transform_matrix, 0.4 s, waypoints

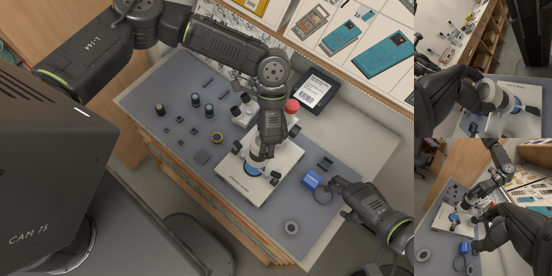R 407 -233 269, 9 24 -97, 36 90 26, 45, tips 12 11 104, 20 68 105, 5 68 105, -8 34 55, -18 33 50. L 430 -21 221, 1 4 -100, 67 74 3, 50, tips 12 -8 105, 20 -71 105, 4 -71 105, -8 -36 47, -18 -35 43. Base. Camera 144 -141 883, 28 32 -91, 68 -73 -5
right matrix: -0.928 0.360 0.094 0.407 0.372 0.897 0.241 -0.233 0.003 0.259 -0.966 0.269; gripper: 0.045; thumb: 0.012 0.011 0.104; index: 0.020 0.068 0.105; middle: 0.005 0.068 0.105; ring: -0.008 0.034 0.055; little: -0.018 0.033 0.050
left matrix: -0.745 0.667 0.006 0.430 0.666 0.745 0.041 -0.021 0.023 0.035 -0.999 0.221; gripper: 0.050; thumb: 0.012 -0.008 0.105; index: 0.020 -0.071 0.105; middle: 0.004 -0.071 0.105; ring: -0.008 -0.036 0.047; little: -0.018 -0.035 0.043
base: 0.000 0.000 0.000

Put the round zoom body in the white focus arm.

right matrix: -0.928 0.361 0.088 0.407 0.372 0.897 0.239 -0.233 0.007 0.254 -0.967 0.269; thumb: 0.012 0.010 0.104; ring: -0.008 0.034 0.054; little: -0.017 0.033 0.049
left matrix: -0.745 0.667 0.008 0.430 0.666 0.745 0.042 -0.021 0.022 0.036 -0.999 0.197; gripper: 0.036; thumb: 0.016 -0.046 0.094; index: 0.019 -0.051 0.102; middle: 0.005 -0.052 0.100; ring: -0.009 -0.036 0.047; little: -0.018 -0.034 0.043
